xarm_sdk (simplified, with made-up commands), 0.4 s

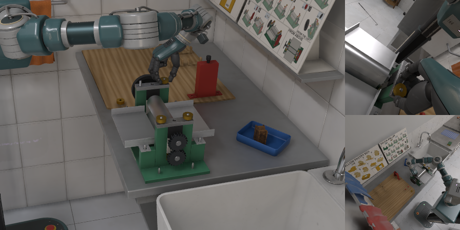R 505 -149 1027, -1 0 -100, -100 7 1, 21, tips 14 28 124, 24 63 125, 6 63 125, -10 40 60, -21 39 54. Base. Camera -18 -1477 1739, 33 79 -51, 93 -36 6
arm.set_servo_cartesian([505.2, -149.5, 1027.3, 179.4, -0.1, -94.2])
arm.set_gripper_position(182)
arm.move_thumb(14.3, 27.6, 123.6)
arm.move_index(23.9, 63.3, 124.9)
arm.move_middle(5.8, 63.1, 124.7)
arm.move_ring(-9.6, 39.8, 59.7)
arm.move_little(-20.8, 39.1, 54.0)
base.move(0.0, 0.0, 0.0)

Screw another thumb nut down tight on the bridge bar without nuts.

arm.set_servo_cartesian([505.5, -149.6, 1027.6, 179.9, -0.4, -147.8])
arm.set_gripper_position(52)
arm.move_thumb(17.9, 53.3, 114.4)
arm.move_index(21.6, 49.4, 119.9)
arm.move_middle(5.4, 50.9, 119.4)
arm.move_ring(-10.1, 41.2, 57.1)
arm.move_little(-20.9, 40.1, 52.0)
base.move(0.1, 0.0, 0.0)
